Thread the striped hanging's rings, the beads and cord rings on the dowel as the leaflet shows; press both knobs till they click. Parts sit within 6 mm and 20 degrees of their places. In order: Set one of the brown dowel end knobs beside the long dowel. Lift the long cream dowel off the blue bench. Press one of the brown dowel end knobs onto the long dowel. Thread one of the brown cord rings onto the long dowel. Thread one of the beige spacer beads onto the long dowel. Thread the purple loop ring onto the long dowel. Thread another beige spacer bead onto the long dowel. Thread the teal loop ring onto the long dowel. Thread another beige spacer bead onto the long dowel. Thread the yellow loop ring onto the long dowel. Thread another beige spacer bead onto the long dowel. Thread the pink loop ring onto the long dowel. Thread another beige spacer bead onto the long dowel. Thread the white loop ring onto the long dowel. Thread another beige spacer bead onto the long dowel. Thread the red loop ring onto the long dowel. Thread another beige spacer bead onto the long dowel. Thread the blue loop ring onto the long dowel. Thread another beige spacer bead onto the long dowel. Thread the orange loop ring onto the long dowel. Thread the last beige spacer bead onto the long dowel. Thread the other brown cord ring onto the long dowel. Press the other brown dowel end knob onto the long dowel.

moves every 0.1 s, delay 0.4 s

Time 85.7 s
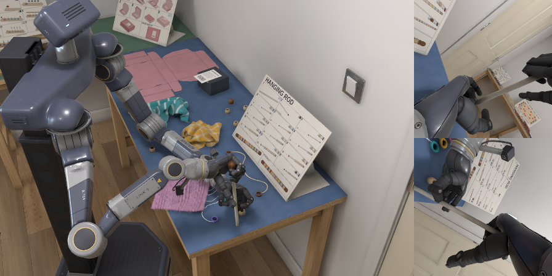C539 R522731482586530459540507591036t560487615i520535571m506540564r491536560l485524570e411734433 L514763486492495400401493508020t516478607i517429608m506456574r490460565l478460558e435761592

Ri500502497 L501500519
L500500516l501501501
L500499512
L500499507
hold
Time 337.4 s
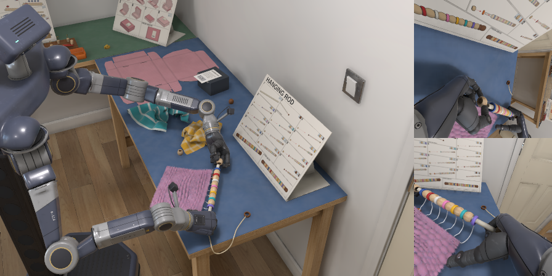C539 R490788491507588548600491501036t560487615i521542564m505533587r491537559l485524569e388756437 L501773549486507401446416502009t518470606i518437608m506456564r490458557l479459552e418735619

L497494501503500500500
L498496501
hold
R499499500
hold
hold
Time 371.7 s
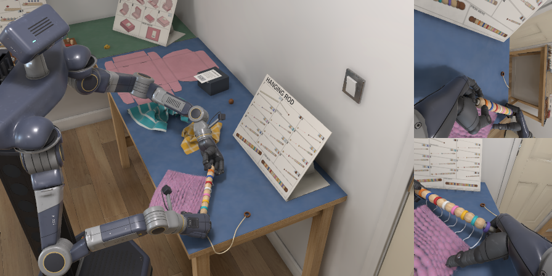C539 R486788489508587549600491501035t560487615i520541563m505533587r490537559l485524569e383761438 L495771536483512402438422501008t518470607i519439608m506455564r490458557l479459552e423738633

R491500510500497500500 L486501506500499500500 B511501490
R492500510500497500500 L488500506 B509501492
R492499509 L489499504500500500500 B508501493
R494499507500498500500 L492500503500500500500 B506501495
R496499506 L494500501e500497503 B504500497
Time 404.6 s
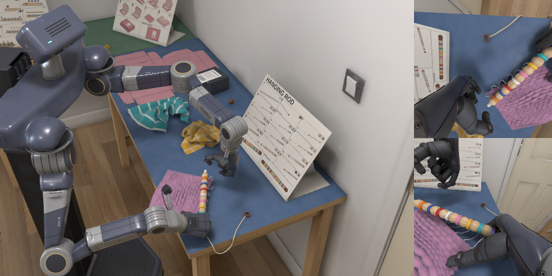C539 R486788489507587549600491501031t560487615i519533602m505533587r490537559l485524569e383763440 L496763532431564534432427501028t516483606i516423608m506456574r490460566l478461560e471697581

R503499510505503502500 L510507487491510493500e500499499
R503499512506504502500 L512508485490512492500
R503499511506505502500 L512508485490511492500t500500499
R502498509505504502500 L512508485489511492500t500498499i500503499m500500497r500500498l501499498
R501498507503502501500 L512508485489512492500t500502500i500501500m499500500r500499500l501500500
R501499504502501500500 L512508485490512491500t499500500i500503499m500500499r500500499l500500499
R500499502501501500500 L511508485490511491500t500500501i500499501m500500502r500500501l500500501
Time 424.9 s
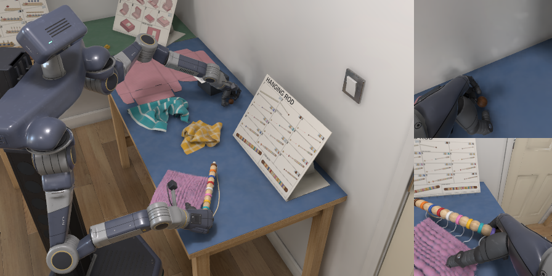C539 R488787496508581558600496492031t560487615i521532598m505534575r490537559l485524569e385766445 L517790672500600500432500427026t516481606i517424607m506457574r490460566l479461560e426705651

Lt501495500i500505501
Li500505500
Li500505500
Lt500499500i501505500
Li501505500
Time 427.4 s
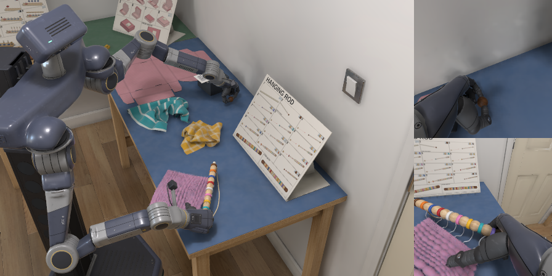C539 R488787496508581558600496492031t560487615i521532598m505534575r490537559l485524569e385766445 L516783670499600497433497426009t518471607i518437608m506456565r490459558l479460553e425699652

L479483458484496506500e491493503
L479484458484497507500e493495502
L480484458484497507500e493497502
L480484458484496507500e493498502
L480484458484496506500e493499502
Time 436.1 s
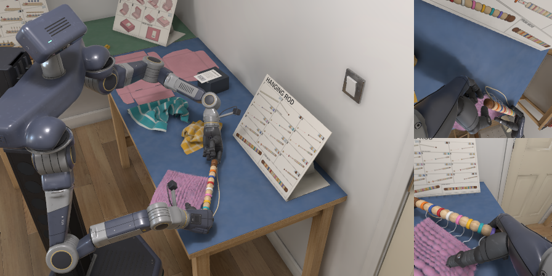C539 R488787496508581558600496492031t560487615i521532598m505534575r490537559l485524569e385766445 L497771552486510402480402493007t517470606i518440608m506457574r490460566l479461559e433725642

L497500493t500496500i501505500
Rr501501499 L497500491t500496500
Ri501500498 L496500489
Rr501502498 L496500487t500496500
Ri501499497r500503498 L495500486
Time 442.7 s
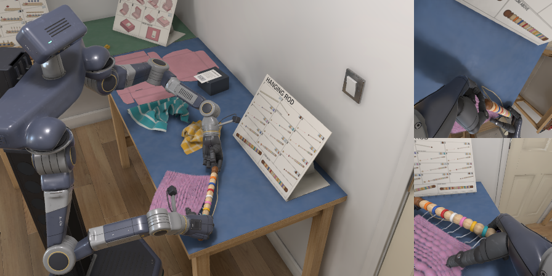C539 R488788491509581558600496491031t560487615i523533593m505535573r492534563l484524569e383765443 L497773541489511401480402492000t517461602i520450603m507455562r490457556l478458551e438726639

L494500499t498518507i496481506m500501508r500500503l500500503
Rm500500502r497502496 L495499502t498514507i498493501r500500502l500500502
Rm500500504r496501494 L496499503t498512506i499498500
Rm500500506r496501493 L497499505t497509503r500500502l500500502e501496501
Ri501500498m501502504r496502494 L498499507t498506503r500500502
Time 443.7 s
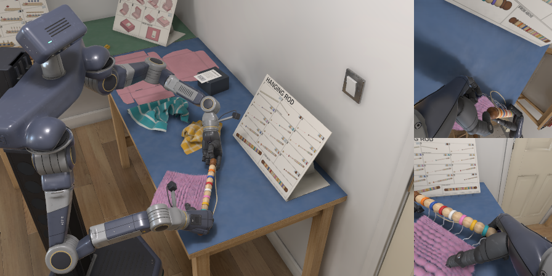C539 R488787496508581559600496493031t560487615i523531591m507536578r489534558l481523569e385766445 L496772547486510401481402493027t516484608i517428608m507456574r491460566l478461559e434726641

Rm500499498r502507503l502500499
Ri501498498m501500501l501500499
Rr499506502
hold
hold
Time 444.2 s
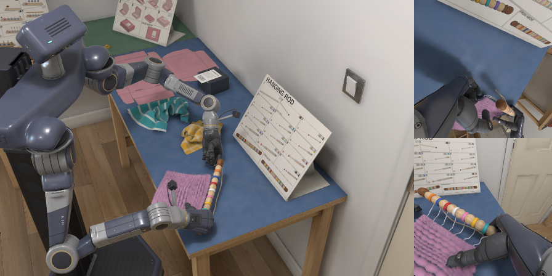C539 R488787496508581558600496492032t560487615i524533590m505534571r491538559l486524569e385766445 L496772549486510402480402493022t517479607i517428608m507456574r490460566l478461559e434725641

hold
hold
hold
L508495499499506501500t500501500i500499500
L516490497498512501500
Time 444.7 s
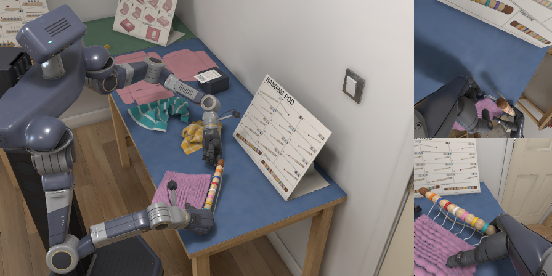C539 R488787496508581558600496492032t560487615i524534591m506535573r492538560l485525570e385766445 L496772549486510402480402493021t517479606i517428608m507456574r490460566l478461559e434725641

L519489496498513501500
L516490495498512502500
L509491492498509501500
L503494489498506500500
L498497488
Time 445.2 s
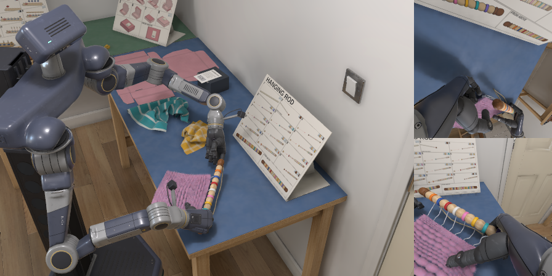C539 R488787496508581558600496492032t560487615i524534591m506535573r492538560l485525570e385766445 L500769548475508404481402497022t517479606i517427608m507456574r490460566l478461559e442725635

L495499488
L495500490e504498497
L496500493
hold
Rm499500501r498498498
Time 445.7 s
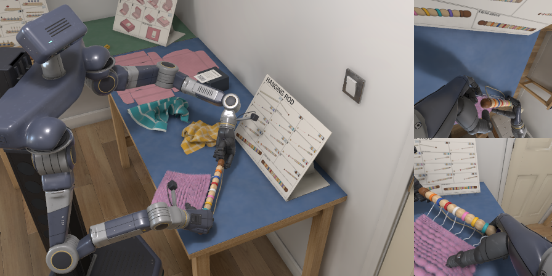C539 R488787496508581558600496492032t560487615i524534591m506535573r492538560l485525570e385766445 L503766543463505407482402502023t517479606i517427608m507456574r490460566l478461559e449724629

Rr498495497 L499500500
Rr497494497
Rr497495496
Rm498499498r499499497l506502499
Ri500500499m498500498r501502498
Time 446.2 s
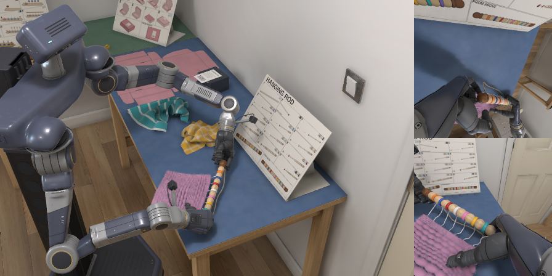C539 R488787496508581558600496492031t560487615i524532589m507535574r490539561l483523568e385766445 L502766541463505407482402502023t517479606i517427608m507456574r491460566l478461559e449724629

Ri500500498m498500497r502504500
Ri500500497r502505501
Rm500500498r502506502l503501499
Ri501500497m501500500r502506503l502500498
Ri501500498m501500501r501506502
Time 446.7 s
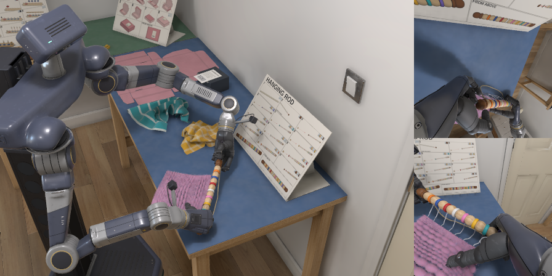C539 R488787496508581558600496492031t560487615i524531588m505535574r489535558l484523567e385766445 L502766541463505407482402502023t517479606i517427608m507456574r490460566l478461559e449724629

Rr499506502l501500498
Rr497505501
Rr496504500
hold
hold
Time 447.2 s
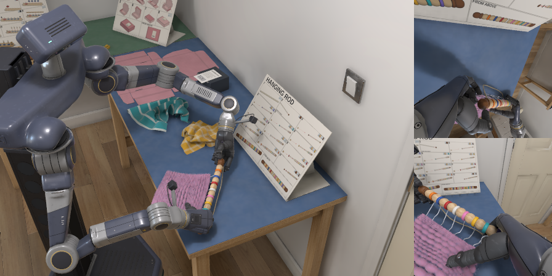C539 R488787496508581558600496492032t560487615i524533586m505535573r492537560l485524567e385766445 L502766541463505407482402502023t517479606i517427608m507456574r490460566l478461559e449724629

hold
hold
hold
L498498500501500500500t500497500i500503500
Lt501495500i501505500
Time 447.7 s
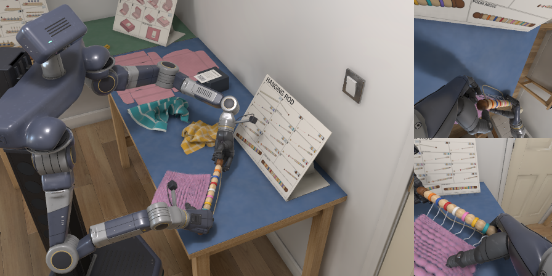C539 R488787496508581558600496492032t560487615i525533586m505535574r489537561l484524567e385766445 L502766541463505407482402502023t517479606i517427608m507456574r490460566l478461559e449724629

Li501505500
L499499500i501505500
Lt500498500i500505500
Li500505500
Lt500497500i500505500
Lt500497500i501505500
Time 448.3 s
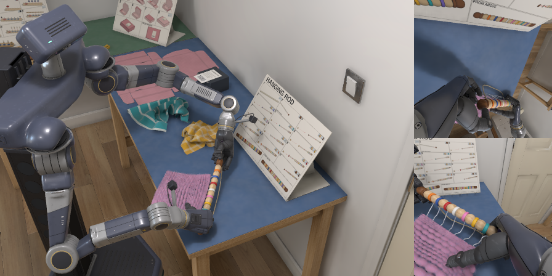C539 R488787496508581558600496492032t560487615i525533586m505535574r489537561l484524567e385766445 L502766541463506407482402501016t517475607i517432608m507456574r490460566l478461559e449723629

Lt500496500i500505500
Lt500500499i500502499
Lt500497498i500504497m500500497r500500498l501500498
Li501504497r500500497
Lt500495498i501505497m500500497l501500497
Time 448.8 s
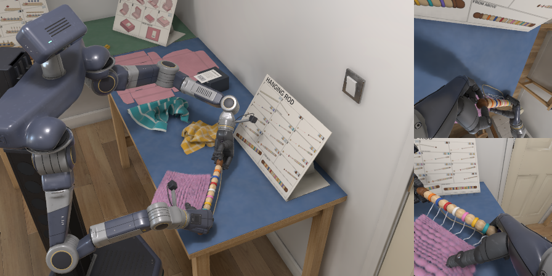C539 R488787496508581558600496492032t560487615i525533586m505535574r489537561l484524567e385766445 L502766541463506407482402501010t517473607i518439609m507456574r490460566l478461559e449723629

Lm500500497r500500497
Lm500500497r499500497l500500498
L499499500m500500497l500500498
L499499502t500497498m500500497r500500497l500500498
L499498503
L500498504m500500497r500499498l500499498
hold
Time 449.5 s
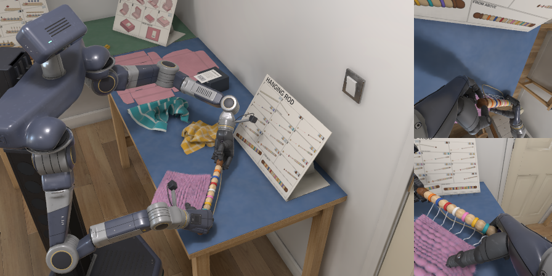C539 R488787496508581558600496492032t560487615i525533586m505535574r489537561l484524567e385766445 L502766541463506407482402501009t517471607i518437608m507456569r490460562l479461556e449723629

hold
L500499502m500499499r500499499l500499499
hold
hold
Rt503500499r501501497
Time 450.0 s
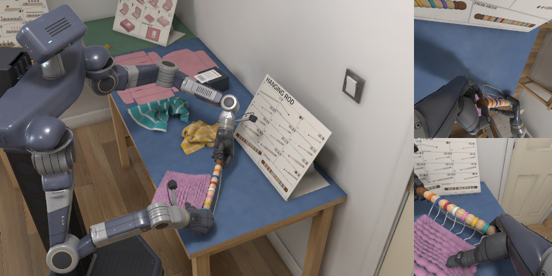C539 R488787496507581558600496493032t560487615i525533586m505535574r489537561l484524567e385766445 L502766542463506407483402501009t518471607i518437609m507455565r490458558l478459552e449723630

Rt512501494r502501494
Rt513502494r503502493
Rt515503493m500500501r503502493
Rt514503492r501503496
Rt513503492r498504499
Rt513504491i500500499r496505503
Rt513504490r496505503
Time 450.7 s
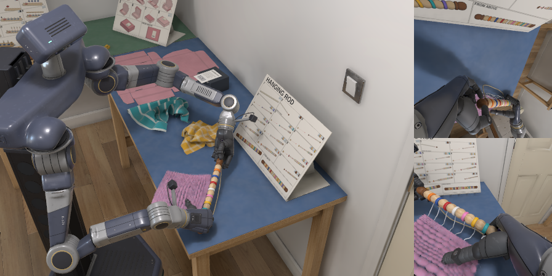C539 R488787496507581558600496493030t573488609i525533585m505535573r492536557l485524566e385766445 L502766542463506407483402501009t519471607i518438608m507455564r490458558l478459552e449723630

Rt513504488i500500498r496504504
Rt512505488r497503505
hold
Rt509504490r503497498
Rr504496496
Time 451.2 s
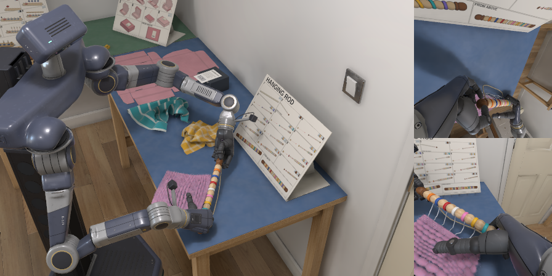C539 R488787496507581558600496493025t594494594i525533585m505535574r489539558l485524567e385766445 L502766542463506407482402501009t518471607i518438608m507455564r490458558l478459552e449723630

Lt500499499i501503499
Rr504499494 Lt499500500i500501500
Rr501502495 Lt500501500i500498500
Ri501500498r499503497 Lt499503500i499496500
Lt499505501i499495500
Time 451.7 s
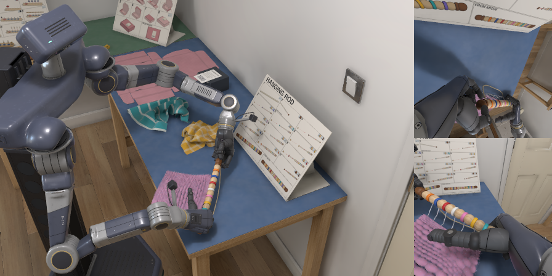C539 R488787496508581558600496492019t607500580i525532584m505535575r492535559l485524565e385766445 L502766542463506407482402501009t518470607i518439608m507455564r490458558l478459552e449723630

L499500500t499507501i499492500m500500502r500500501l500501501
Rr497503505 Lt499509501i499489500m500501505r500501504l500501504
Ri500500498r496503505 Lm500500506r500501504
Lt499503499m500500506r500501505l501501505
Rr498503502 Lm500500505r500501504l501501504
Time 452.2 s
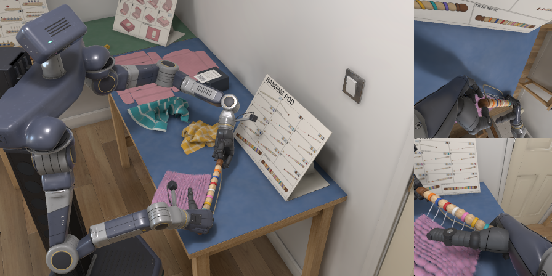C539 R488787496508581558600496492019t607500580i525533582m505535575r492536556l486524566e385766445 L503766542463506407482402501016t517475607i517434608m507455565r490458558l478459552e449723630

Rr500502500
Rr502500497 Lr500500502
Ri501500498r504500496 L499499501
Rr504501495 L500499502
Ri501501497r503502495l501500500 L501497506
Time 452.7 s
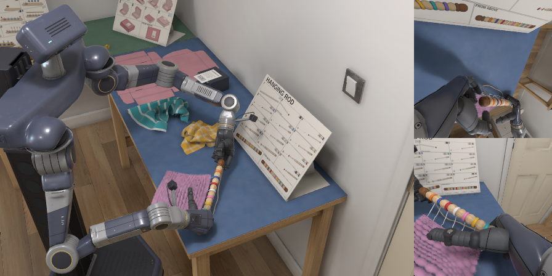C539 R488787496508581558600496492019t607500580i525533581m505535575r489538561l485524566e385766445 L503766542463506407482402501026t516481607i516425608m507456573r490460565l478461559e449723630

Ri500500498r500503496 L501495511
Ri500500499r497504499 L501490515
L498481515
L494471512500501500500
Rr498502502 L489465509501501499500e494480514
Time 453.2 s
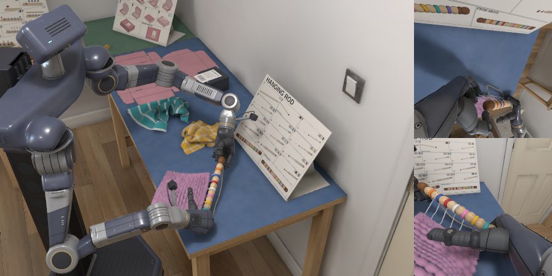C539 R488787496508581558600496492020t607500580i525534579m505535575r493536556l485524566e385766445 L503765545463506407482402501026t516481607i516425608m507456574r490460566l478461559e448723631

R500499500r497503503 L486465509503502497500
R503499502498499500500r497505503 L483473512506504494500
R507498505495498500500i500500499 L482482516508505492500
R512497509492496500500i500500498r499504499 L482488519510506490500
R515496511490496499500r501503497 L481492521512507488500
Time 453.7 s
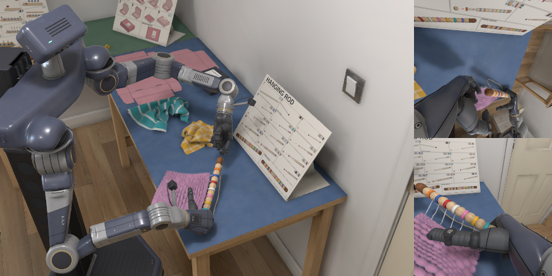C539 R488787496508581558600496492020t607500580i525534579m505535575r490536560l485524566e385766445 L500750552462509408481402499026t516481607i516425608m507456574r490460566l478461559e444714638

R517496512489495499500 L480494521512507488500e485477513
R518496513489495499500r502501495 L480495521512507488500e484477512
R518495513489495499500r502502494 L480495521512507488500e482479512
R517495512489496499500r501502494 L480494521512507488500e480480511
R516496511490496499500 L480494521512507488500
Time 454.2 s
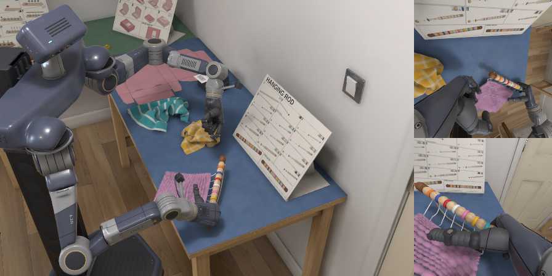C539 R495787500504589545600495500020t607500580i525535578m505535575r490537561l485524566e399761440 L489745562457534417461409483026t516481607i516425608m507456574r490460566l478461559e436703646

R512497509493497499500r498504499 L479494520512508488500
R508497505496498500500r496505501 L479494520512508488500
R503498503498499500500 L480495520512507489500
Rr499502501 L481495518511506489500
R499499499500500499500r501502500 L483496515510505490500e477484504
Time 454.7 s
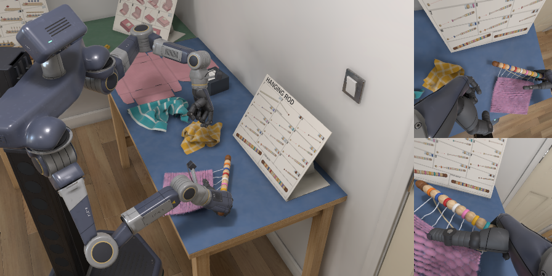C539 R504785506502596528599495509020t607500580i525534578m505535575r492536557l485524566e417754440 L479743574458562434439426470026t516481607i516425608m507456574r490460566l478461559e423692652

Rr501503499 L487497511507504493500e483488502
Rr501504499 L492498507504503496500
L496499503
Rr500504499 L498499500501500500500
hold
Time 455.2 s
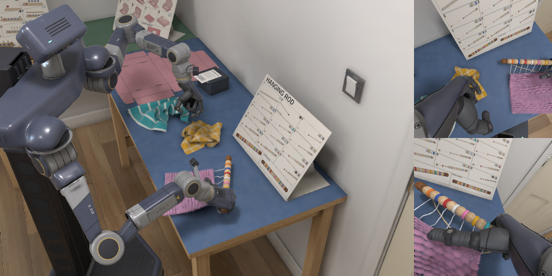C539 R505785507502597526599495511020t607500580i525534578m505535575r491536559l485524567e419753440 L470742584465580452424445465026t516481607i516425608m507456574r490460566l478461559e410684655

hold
hold
hold
hold
hold
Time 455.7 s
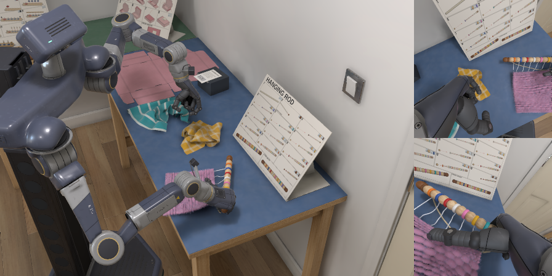C539 R505785507502597526599495511020t607500580i525535578m505535575r491537559l485524567e419753440 L469742585465581453423447465026t516481607i516425608m507456574r490460566l478461559e409684655

R499499499
R499499499500500500500
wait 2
R500503499499500500500
R500506499498500500500
R499507499498500500500
R498506499498500500500
R499505499498500500500
hold
R499501500499500500500
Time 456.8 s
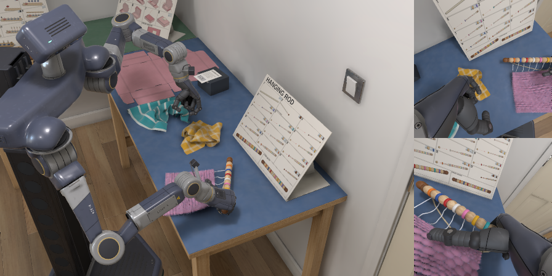C539 R506787507502597523599495511020t607500580i525535578m505535575r491537559l485524567e420753441 L469742585465581453423447465026t516481607i516425608m507456574r490460566l478461559e409684655

hold
hold
hold
Ri500500505m500503509r500500509l499504510
Ri499501507m501503510l500504510
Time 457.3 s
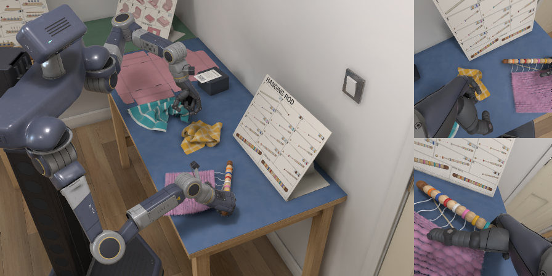C539 R505789507502598520599496511020t607500580i525535578m505535575r491537559l485524567e420753441 L469742585465581453423447465026t516481607i516425608m507456574r490460566l478461559e409684655

Ri499502507m501504510r499500509l499504510
Ri498503507m500505510r499502509l498505510
Ri498502506m499504509r499502509l497505510
Ri498500504m499503507r499503509l497506509
Ri500497502m500501506r499504509l498505508
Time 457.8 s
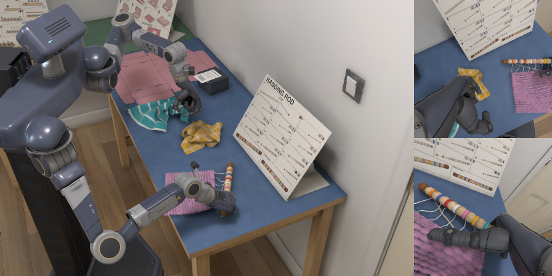C539 R505789507502598520599496511021t607500580i524535584m506538583r491537567l484527575e420753441 L469742585465581453423447465026t516481607i516425608m507456574r490460566l478461559e409684655

Ri501494499m500500505r499504509
Ri501495500m500500505r499505509l499502504
Ri500499503m500500505r500501506l499501504
Ri500502506m500500505r501498504l499501504
Ri499504508m500501505r501497503l500501503
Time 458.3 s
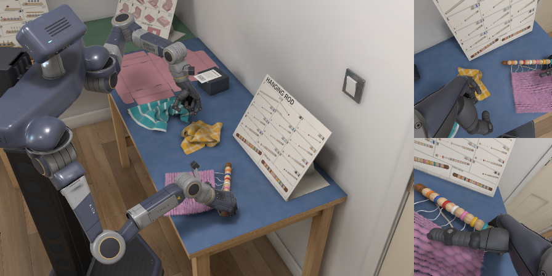C539 R505789506502598520599496511024t607500580i522536591m505542595r490541581l480535590e420753441 L469742585465581453423447465026t516481607i516425608m507456574r490460566l478461559e409684655

Ri499505508m500501505r500498503l499503504
Ri499503506m500501505r500498503l496509507
Ri499502505m500501505r500500505l497509507
Ri499500504m500502505r500500505l498510507
Rm499502505r500501505l499510506
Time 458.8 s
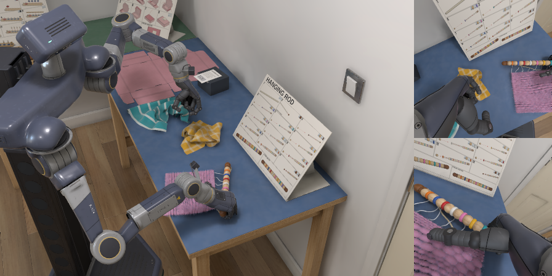C539 R505789507502598520599496511024t607500580i522535598m505543603r490541590l478535595e420753441 L469742585465581453423447465026t516481607i516425608m507456574r490460566l478461559e409684655

Ri499499502m500502504r500501505l498509505
Ri499499503m500502505r500501505l499509504
Ri499500503r499502505l499511504
Ri500501504m500503505r499502505l498513504
Ri500502504m500505505r499502505l498513503
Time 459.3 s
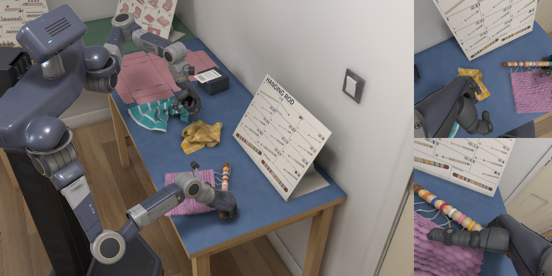C539 R505789507502598520599496511026t607500580i521538606m505545611r490540597l473548605e420753441 L469742585465581453423447465026t516481607i516425608m507456574r490460566l478461559e409684655

Ri500502504m499506506r500501504l498514502
Ri500503504m498507506r500501504l497510502
Ri500503504m497509506r500502504l495502501
Ri500504504m497511507r500502504l497494500
Ri500503503m498511507r500500503l497496500
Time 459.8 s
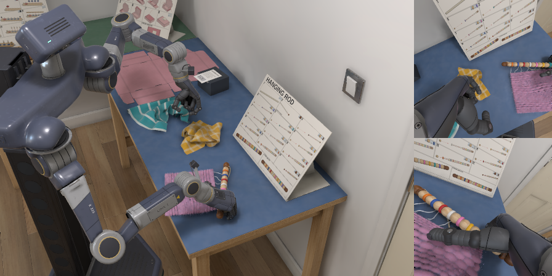C539 R505788507502598520599495511027t607500580i520539612m505546616r489543605l471560610e420753441 L469742585465581453423447465026t516481607i516425608m507456574r490460566l478461559e409684655

Ri500503503m497512507r500503504l502490498
Ri500503503m498514507r499503504
Ri501503503r499504505l502493498
Ri501504503m499514507r499504504
Ri501504503r500504504l500499500
